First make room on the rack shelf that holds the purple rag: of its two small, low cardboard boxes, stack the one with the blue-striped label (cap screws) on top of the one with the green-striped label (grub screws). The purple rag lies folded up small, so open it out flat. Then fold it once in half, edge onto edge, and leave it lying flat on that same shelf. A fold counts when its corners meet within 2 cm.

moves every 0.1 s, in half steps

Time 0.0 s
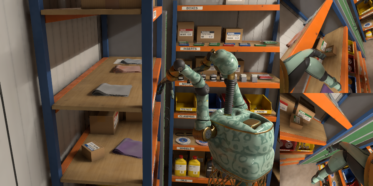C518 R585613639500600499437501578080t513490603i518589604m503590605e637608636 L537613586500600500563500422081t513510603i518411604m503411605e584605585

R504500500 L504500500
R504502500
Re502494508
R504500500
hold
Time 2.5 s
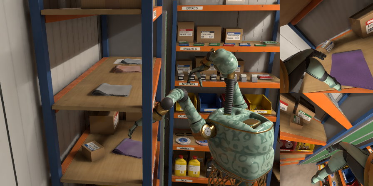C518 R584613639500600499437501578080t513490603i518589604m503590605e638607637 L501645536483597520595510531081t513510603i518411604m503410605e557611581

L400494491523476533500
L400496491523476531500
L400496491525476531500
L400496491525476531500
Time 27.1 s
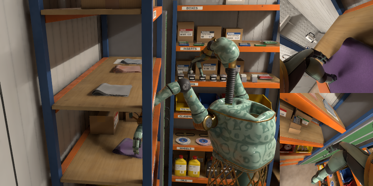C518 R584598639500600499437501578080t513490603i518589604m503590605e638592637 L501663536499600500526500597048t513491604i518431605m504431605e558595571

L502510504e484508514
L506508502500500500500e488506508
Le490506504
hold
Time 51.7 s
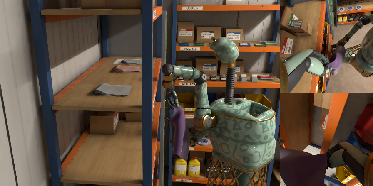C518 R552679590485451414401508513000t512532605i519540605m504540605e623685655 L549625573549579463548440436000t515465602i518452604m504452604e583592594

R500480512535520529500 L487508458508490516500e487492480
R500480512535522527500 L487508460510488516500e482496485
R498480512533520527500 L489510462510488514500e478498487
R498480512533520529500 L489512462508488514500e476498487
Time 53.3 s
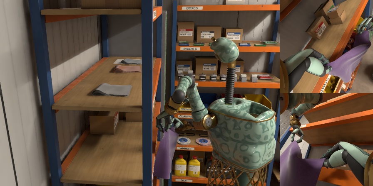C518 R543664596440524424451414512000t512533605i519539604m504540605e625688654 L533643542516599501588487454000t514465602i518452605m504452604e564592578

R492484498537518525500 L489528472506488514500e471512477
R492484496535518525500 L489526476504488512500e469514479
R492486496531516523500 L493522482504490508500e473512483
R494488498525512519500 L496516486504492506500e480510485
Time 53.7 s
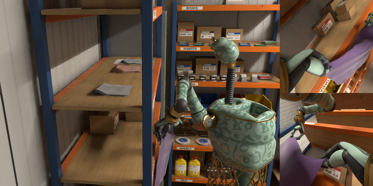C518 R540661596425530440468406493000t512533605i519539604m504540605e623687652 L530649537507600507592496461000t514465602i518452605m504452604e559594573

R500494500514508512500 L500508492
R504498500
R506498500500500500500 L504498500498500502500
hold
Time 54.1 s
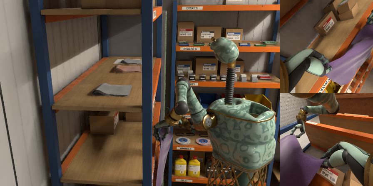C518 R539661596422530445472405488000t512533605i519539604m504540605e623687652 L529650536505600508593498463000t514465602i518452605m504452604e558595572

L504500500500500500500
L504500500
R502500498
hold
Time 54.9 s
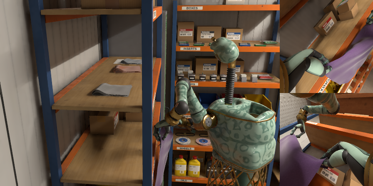C518 R539661596422530445472405488000t512533605i519539604m504540605e623687651 L529650536505600507593498463000t514465602i518452605m504452604e558595573

hold
hold
hold
hold
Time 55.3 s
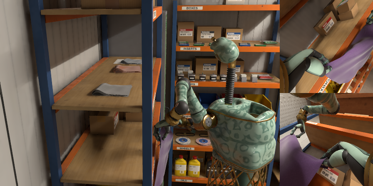C518 R539661596422530445472405488000t512533605i519539604m504540605e623687651 L529650536505600507593498463000t514465602i518452605m504452604e558595572

L504500500
hold
hold
hold
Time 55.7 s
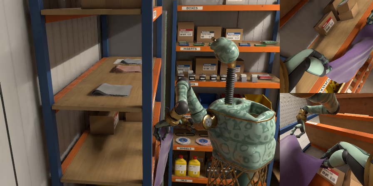C518 R539661596422530445472405488000t512533605i519539604m504540605e623687651 L529650536505600507593498463000t514465602i518452605m504452604e558595573

hold
hold
hold
hold
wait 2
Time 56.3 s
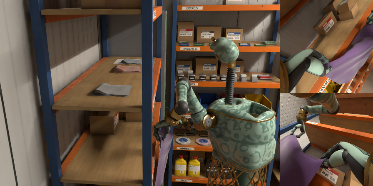C518 R539661596422530445472405488000t512533605i519539604m504540605e623687651 L529650536505600507593498463000t514465602i518452605m504452604e558595572

hold
hold
hold
hold
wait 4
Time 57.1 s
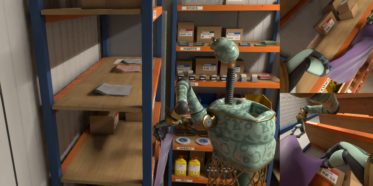C518 R539661596422530445472405488000t512533605i519539604m504540605e623687651 L529650536505600507593498463000t514465602i518452605m504452604e558595572

Re492490508
hold
hold
hold
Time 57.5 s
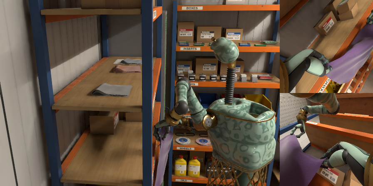C518 R539661596422530445472405488000t512533605i519539604m504540605e622686653 L529650536505600507593498463000t514465602i518452605m504452604e558595573

Re494488508
hold
Re492486510
R504500500
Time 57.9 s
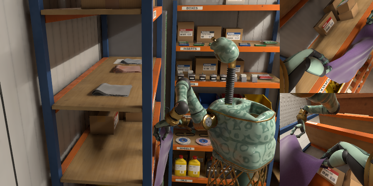C518 R539661596422530445472405488000t512533605i519539604m504540605e621684655 L529650536505600507593498463000t514465602i518452605m504452604e558595572

Re488480514
Re485466524
Re481454529
R506498498500498500500e479448527 L502498500500500502500
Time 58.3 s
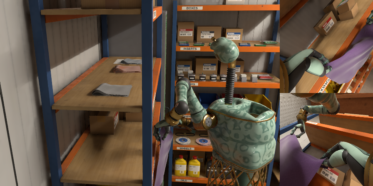C518 R539661596422530445472405488000t512533605i519539604m504540605e619677660 L529650536505600507593498463000t514465602i518452605m504452604e558595572

R504492500e482458517 L496490496500498508500
R502486500e488472508 L488484494498498512500
R504484498e490482502 L482482493498498514500
R504484498502498500500e492488498 L476482495498496516500
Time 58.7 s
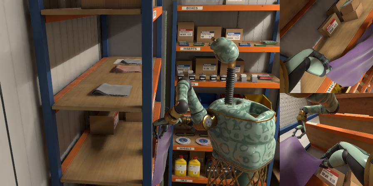C518 R538658596423530444472405488000t512533605i519539604m504540605e616670663 L525646535496600506593506464000t514464602i518452605m504452604e559594572

R500486498 L470486499497496518500
R498492498500498500500 L464492503499498520500e482510507
R500496498 L458500507503500524500e474516503
R498500498500502502500 L452504511503502526500e478512499
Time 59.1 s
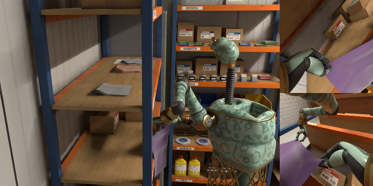C518 R537657596423530443472405487000t511533605i519539604m504540605e615669663 L517645536482598506592519465000t514464602i518452605m504452604e557596573

R498500496 L446506516505502526500e472516499
R498502494500502502500 L444506518505504524500e472518499
R498502494 L447508520505504524500e482514495
R500502494500500502500 L449508523505506524500e486510492
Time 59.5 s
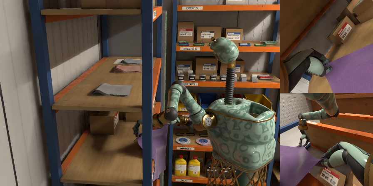C518 R535657595422529445473405488000t511533605i519540605m504540605e614670661 L503647540465593510586536464000t514464602i518452605m504452604e553598573

R500504496500500502500 L453510525505510518500e482512489
R500506496500500502500 L455510525504512514500
R500508494 L457510527504514512500
R500508494500500502500 L461512527504514512500
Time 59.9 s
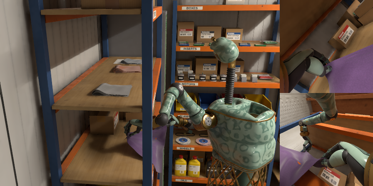C518 R534659594422528444474404488000t511534605i519540605m504540605e614671659 L490649547455588518577548457000t514464602i518452605m504452604e550600570

R500508496 L467512525504512510500
R500508496 L473510525502510510500
R502508496 L477510523502508510500
R504506498 L483508519502508508500
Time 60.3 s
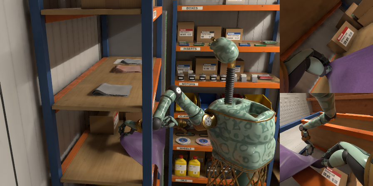C518 R533661593421527445475404488000t511534605i519540604m504540605e613672657 L484652552451584523571553453000t514464602i518452605m504452604e547603568

L492504510
R506500500
hold
hold
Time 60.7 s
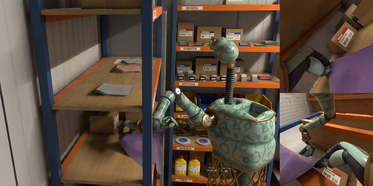C518 R532661593421527445475404488000t511534605i519540604m504540605e613672657 L482652553451583524569555452000t514464602i518452605m504452604e546604568

hold
hold
hold
hold
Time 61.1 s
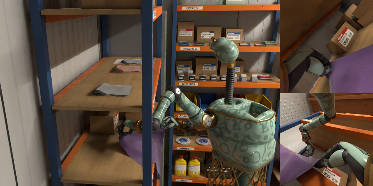C518 R532661593421527445475404488000t511534605i519540604m504540605e613672657 L482652553451584524569555452000t514464602i518452605m504452604e546604568

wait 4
Ri498490495m500494496
Rt503512495i498497498m500500498
Rt502497499i500509501m500511500
Rt502487500i502516502m500517501
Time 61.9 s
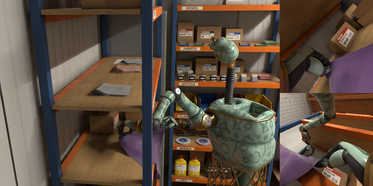C518 R532661593421528445475404488000t512534604i517544605m503543604e613672657 L482652553451584524569555452000t514464602i518452605m504452604e546604568

Rt501485500i501516500m500517501
Rm500510500
Rt500495500i500504499m500503500
Rt500499500
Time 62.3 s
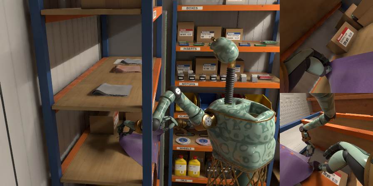C518 R532661593421528445475404488025t512520604i518558605m503558605e613672657 L482652553451584524569555452000t514464602i518452605m504452604e546604568

Rt500496500i500504500m500504500 L500500498
Rt500493500i500507500m500508500 L482504487500502500500
L463506473502504502500
L451508467502504502500e467550457
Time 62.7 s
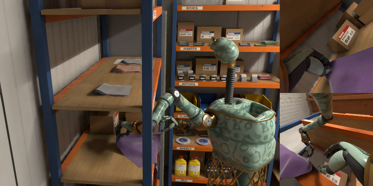C518 R533661593421528445475404488037t512515604i518564605m503565605e613672657 L477653550451583525568555451000t514464602i518452605m504452604e544607563

L445510468500502504500e467556461
L443510474496498506500
L443506482492492506500
R508498502498500502500 L444504492488486508500
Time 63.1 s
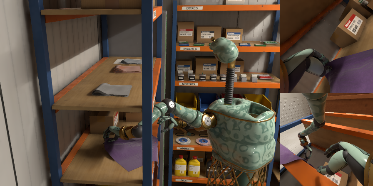C518 R532662593422528445475404488039t512514604i518565605m503566605e613672657 L465655544449583524567555450000t514464602i518452605m504452604e538617557

L444504500484482510500
R508498500500500500500 L442506504480478511500
L440508506478476511500
L442508508478474511500
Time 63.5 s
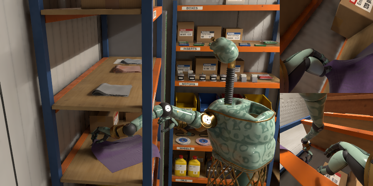C518 R533661593421527444475404488039t512513604i518565605m503566605e613672657 L449657544441581503570553453000t514464602i518452605m504452604e534623559

L444508508480474511500
L450510507484480508500
L462514505488486506500
L476516503494492504500
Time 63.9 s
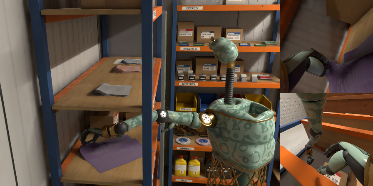C518 R532662593421527444475404488039t512513604i518565605m503566605e613672657 L436660544438577485574552458000t514464602i518452605m504452604e531633561

L492512504498496504500e501578458
Le505546470
hold
hold
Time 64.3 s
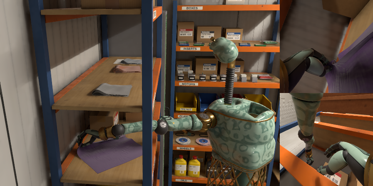C518 R532661593421527444475404488039t512513604i518565605m503566605e613672657 L433661544437576483574552459000t514464602i518452605m504452604e531643554

hold
hold
hold
hold
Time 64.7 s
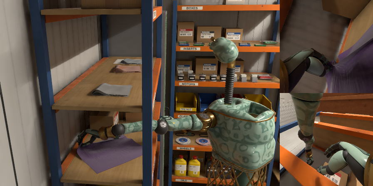C518 R532661593421527444475404488039t512513604i518565605m503566605e613672657 L433661544437575483574553458000t514464602i518452605m504452604e531643554

hold
hold
Lt500491497i499509497m500503499
Lt499501500i499501499m500497500
Lt499512502i499492500m500491501
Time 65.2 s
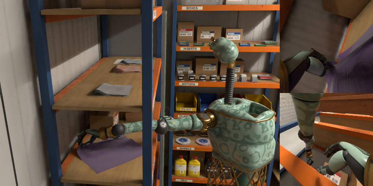C518 R533661593421527444475404488039t512513604i518565605m503566605e613672657 L433661544437575483574553458002t514465602i518451604m503450605e531643554

Lt499516502i500489500m500490500
Lt499515502m500492501
L516498504t499508501i500495501
hold
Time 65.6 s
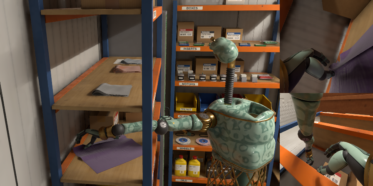C518 R532661593421527444475404488039t512513604i518565605m503566605e613672657 L433661544437576483574553458027t513480605i518440605m503441605e531643554

Lt500501500
L516494498t500504500i500496500m500496500e495482522
L524488499502500502500
L534484509504502504500
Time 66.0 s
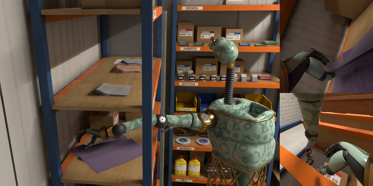C518 R532662593421527444475404488039t512513604i518565605m503566605e613672657 L434660544436575484573554459034t512484605i518437605m503437606e530637559

L540482511504502504500i500499500
L552480498504508498500t500503500i500498500m500497500
L570476484506516490500i500498500
L583474470507522482500
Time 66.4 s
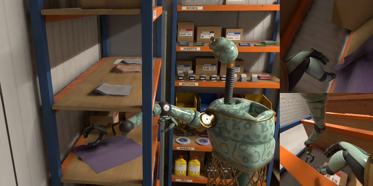C518 R532661593421527444475404488039t512513604i518565605m503566605e613672657 L446654543437577493571554455039t512486605i518435605m503434606e534622561

L591478463507528476500
L597488461505528474500
L603496459503526474500
L603502461501524474500e509506472
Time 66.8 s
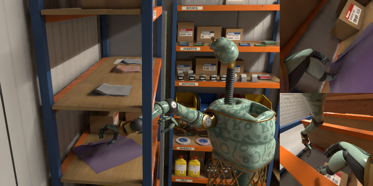C518 R533661592422527444475404488039t512513604i518565605m503566605e613672657 L466651534451587508569544442040t512487605i518435605m503434606e540615554

L601506465499522476500e499516480
L587508471499518480500e497518480
L567506478500514484500e497518478
L542506487498510488500
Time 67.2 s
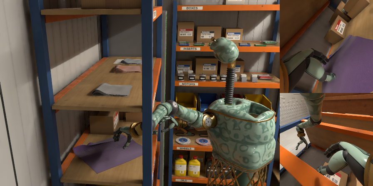C518 R533661593421527444475404488039t512513604i518565605m503566605e613672657 L482651529462592513566536434040t512487605i518435605m503434606e541616551

hold
hold
hold
hold
hold
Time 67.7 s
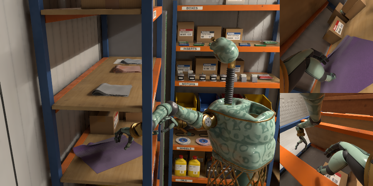C518 R532661593421527444475404488039t512513604i518565605m503566605e613672657 L483652528465593513566534433040t512487605i518435605m503434606e541617550

L508500502
L510500502
hold
hold
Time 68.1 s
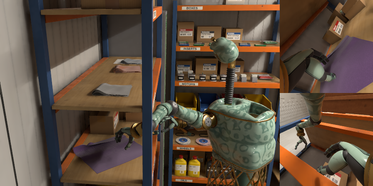C518 R533661593421527444475404488039t512513604i518565605m503566605e613672657 L484652528465593513566534433040t512487605i518435605m503434606e541617551

hold
L500518498498496502500
L498538496496492504500
L498542496496492504500
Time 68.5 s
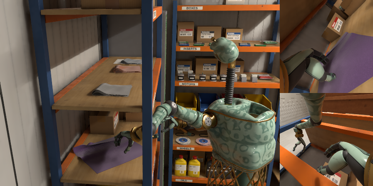C518 R533661593421527444475404488039t512513604i518565605m503566605e613672657 L483657528463592510568534435040t512487605i518435605m503434606e540617552

L500536498498494502500
L504530500
L506524500
L506514500
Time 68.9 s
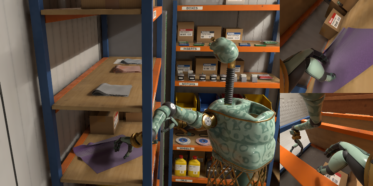C518 R533661593421527444475404488039t512513604i518565605m503566605e613672657 L482663527462592509569534436039t512486604i518435605m503434606e539619552

L508504498498500500500
L516504484494496498500
L523504469488490498500t502503500
L529504463486488496500
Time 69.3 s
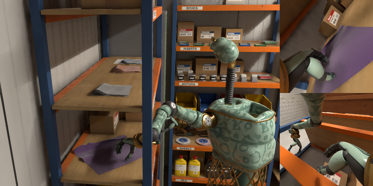C518 R533661593421527444475404488039t512513604i518565605m503566605e613672657 L485664523463593501572529437037t512484604i518435605m503434606e539618552

L527500467486490496500i500501500m500501500
L512480488e496500508
L492460516496500498500t501502501
L473466551498506494500t500494500i500503500m500502500
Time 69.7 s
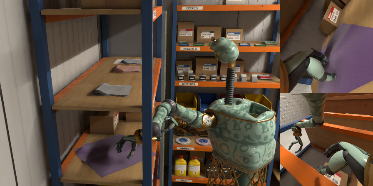C518 R533661592421527444475404488039t512513604i518565605m503566605e613672657 L485659522465594495574524437040t513487605i518436605m503435606e539616555

L460480577496512490500t499496500m500503500
L452492587496514488500t499496499i500503499m500502499
L451498589496514486500t500491498i500507499m500505499
L453500587496516486500t500498500i500502500m500501500e477532521
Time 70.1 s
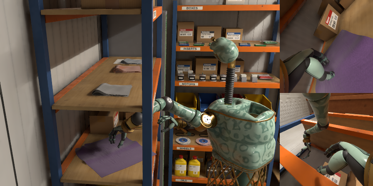C518 R532661593421527444475404488039t512513604i518565605m503566605e613672657 L474658542475597494569514429027t513479604i518441605m503439605e537616564

L454500581496516488500t500493499i500504500m500503500
L462500569498512490500t500501500i500500501m500501500
L474498555498510492500t500502500i500499500m500501500
L489498530t500504501
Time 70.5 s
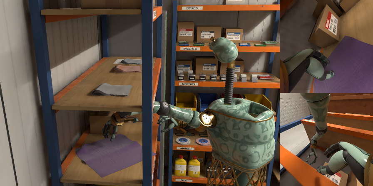C518 R532662593421527444475404488039t512513604i518565605m503566605e613672657 L465658556482598493563506423026t513479604i518442605m503440605e533623565

L504500510
hold
L510500502
hold
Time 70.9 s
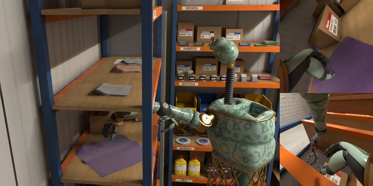C518 R533661593421527444475404488039t512513604i518565605m503566605e613672657 L465658556482598494563507423028t513481604i518441605m503440605e533623564

hold
hold
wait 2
L512500502
hold
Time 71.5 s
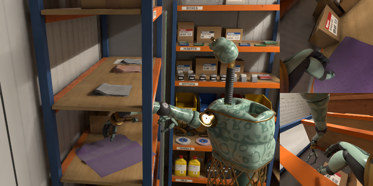C518 R532661593421527444475404488039t512513604i518565605m503566605e613672657 L465658556482598494563507423028t513481604i518441605m503440605e533623565

hold
L510500502
hold
R508498502492500494500t500499500 L516502500500500498500t500502500i500497500m500497500
R510496508479500483500 L526502497502500496500
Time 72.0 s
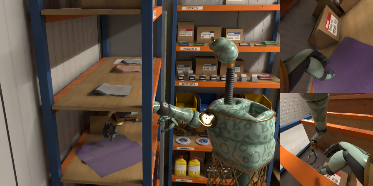C518 R533661593422527444475404489040t512513604i518565605m503566605e614673657 L465658556482598494563507423028t513481604i518441605m503440605e533623565

R514492514469502475500i500501500 L534500497502502496500t500505500i500495500m500495500
R516492516465502473500 L536498497502502494500
R514492516463502471500 L534500497502500494500t500506500i500495500m500495500
R512494516465502471500 L534502495502500494500t500504500m500497500
